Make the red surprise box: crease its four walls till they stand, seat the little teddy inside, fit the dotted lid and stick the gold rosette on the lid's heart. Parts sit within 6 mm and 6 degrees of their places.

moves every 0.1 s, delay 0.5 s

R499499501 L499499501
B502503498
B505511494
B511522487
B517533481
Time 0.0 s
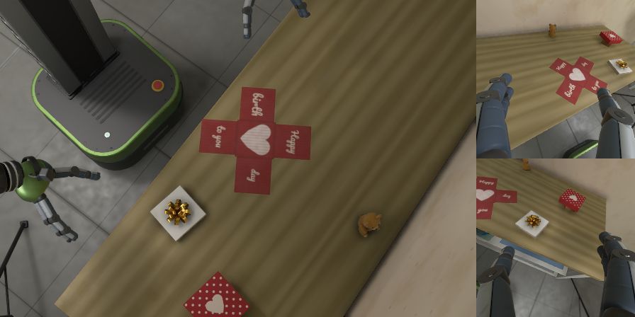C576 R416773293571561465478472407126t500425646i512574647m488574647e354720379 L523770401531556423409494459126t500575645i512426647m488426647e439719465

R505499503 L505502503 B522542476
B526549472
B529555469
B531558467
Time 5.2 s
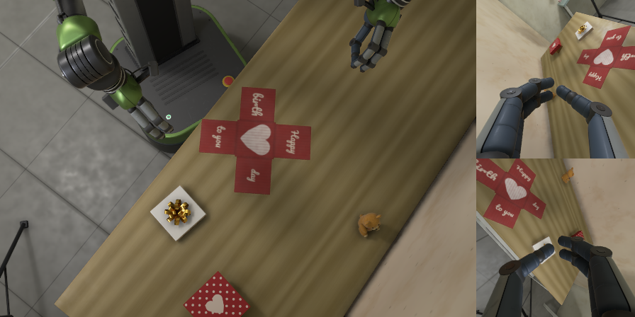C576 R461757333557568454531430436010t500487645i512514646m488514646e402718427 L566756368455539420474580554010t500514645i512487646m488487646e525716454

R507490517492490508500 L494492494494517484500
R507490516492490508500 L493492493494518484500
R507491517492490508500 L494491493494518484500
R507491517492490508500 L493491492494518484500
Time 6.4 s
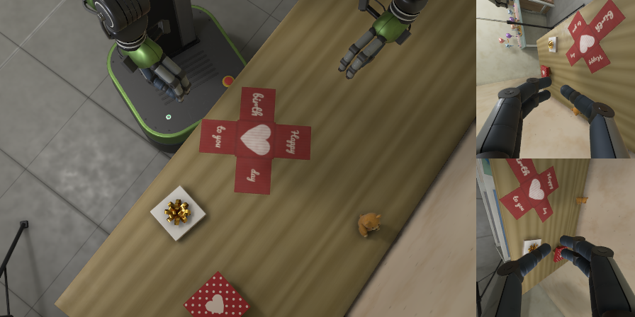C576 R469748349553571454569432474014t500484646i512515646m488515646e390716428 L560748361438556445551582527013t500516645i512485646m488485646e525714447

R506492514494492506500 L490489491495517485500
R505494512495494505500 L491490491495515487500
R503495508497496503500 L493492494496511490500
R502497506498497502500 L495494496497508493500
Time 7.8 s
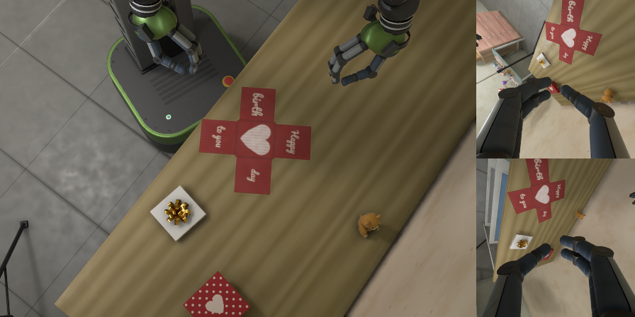C576 R474742360551573454582443501014t500484646i512515646m488515646e386716421 L554742354443573462581557487013t500516645i512485646m488485646e521714444

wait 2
R499500501 L499500501
R499503501e501504500 L499503501e500504500
R499509501e501510500 L499509501e500510500
R499517501e501518500 L499517501e500518500
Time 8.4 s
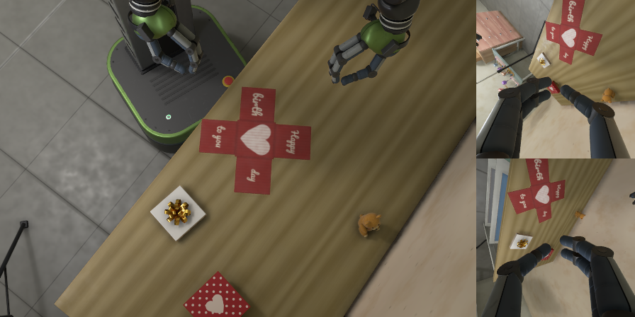C576 R474741360551573454582443501014t500484646i512515646m488515646e386716421 L554741354443573462581557487013t500516645i512485646m488485646e521714444

R499525501e500523500 L499524501e500523500
R499532501e499526500 L499531501e499526501
R499532501e499527500 L499532501e499527501
R499529501e500527500 L499529501e500527500
R499526501e501527500 L499526501e500527500
R500526501e502527499 L499525501e500526499
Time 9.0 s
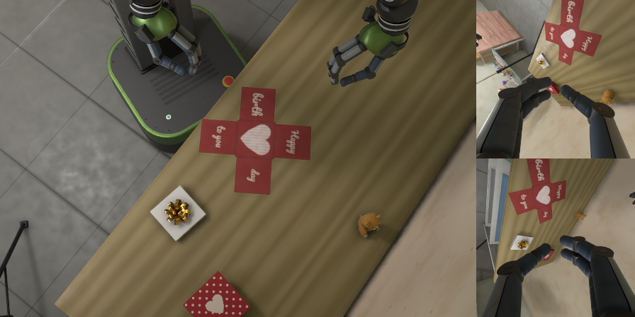C576 R474745360551573454582443501014t500484646i512515646m488515646e385721422 L553745354443573462581557487013t500516645i512485646m488485646e521719444

R500525501e502527499 L500525501e500526499
R500526501e501527499 L500526500e500526499
R499526500e501527500 L500526500e500526499
R499526500e501527500 L499525501e500526500
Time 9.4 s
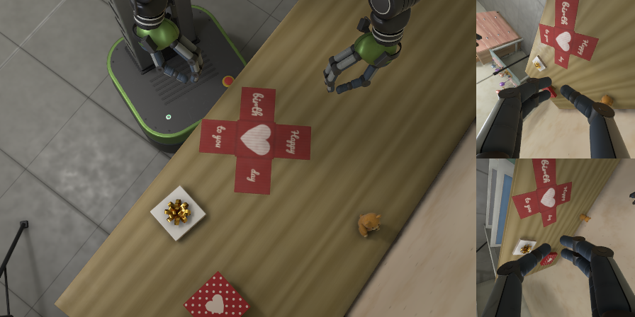C576 R474757360551573454582443501014t500484646i512515646m488515646e385730422 L553757354443573462581557487013t500516645i512485646m488485646e521728445

R499525501e501527500 L499524501e500526500
R499524501e501527499 L499524501e500526500
R499521501e502527499 L499520501e501526499
R499514501e503522499 L499514501e501520498
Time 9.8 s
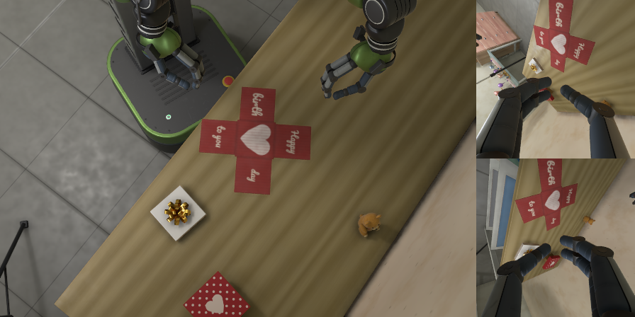C576 R474765360551573454582443501014t500484646i512515646m488515646e385739422 L553765354443573462581557487013t500516645i512485646m488485646e521737444

hold
hold
hold
R500510498501499500500 L495508498501501499500
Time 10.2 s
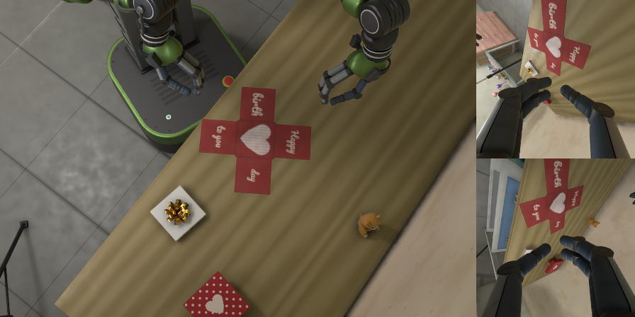C576 R474774360551573454582443501014t500484646i512515646m488515646e385748422 L553774354443573462581557487013t500516645i512485646m488485646e521746444

R500521495502497501500 L490517494502503499500
R501538491504495501500 L482531487503505499500
R501551487505493501500 L476542482504507498500
R501559485506491501500 L471550479505508498500
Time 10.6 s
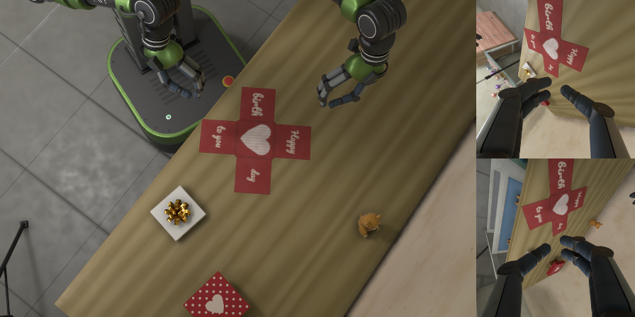C576 R474776360551573454582443501014t500484646i512515646m488515646e386751422 L553776354443573462581557487013t500516645i512485646m488485646e521749444

R500561484506491501500 L469552479505508498500
R500557486506492501500 L469553479505508498500
R500551488505493501500 L470551479505508497500
R501538491504494501500 L475547483504507497500
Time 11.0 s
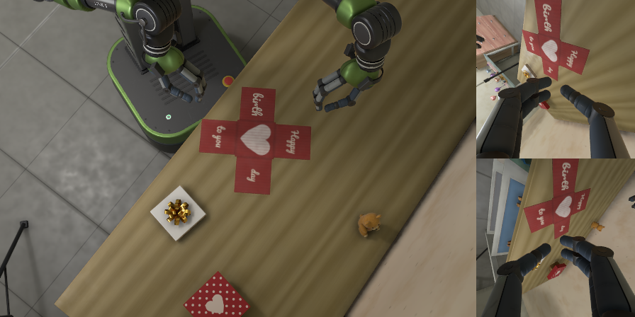C576 R474784358552574458583444502014t500484646i512515646m488515646e387751423 L550783352442574466581557486013t500516645i512485646m488485646e520749442

R500526494503496501500 L482540487503505498500
R500514497 L490530493
L497520497
L500511500
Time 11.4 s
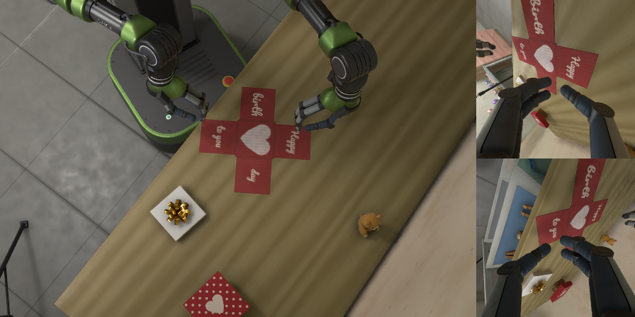C576 R475807352555578470583444507014t500484646i512515646m488515646e391752424 L538803344441578478580556481013t500516645i512485646m488485646e518747436

hold
Lt500505502
Lt500507503
hold
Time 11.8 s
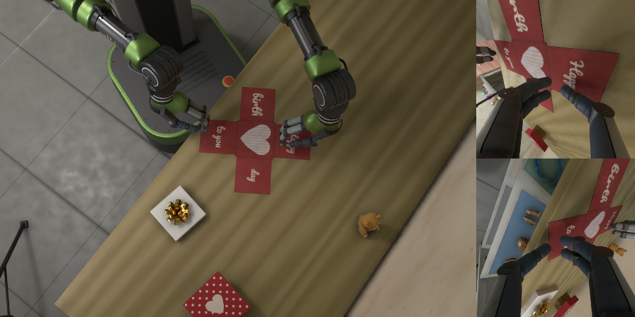C576 R475814351555579474583445508014t500484646i512515646m488515646e394753424 L534815340441579483580555479011t500514644i512485646m488485646e519745431

Lt500509504
Lt500510504
Lt500511504
Lt500512504
Lt500513505
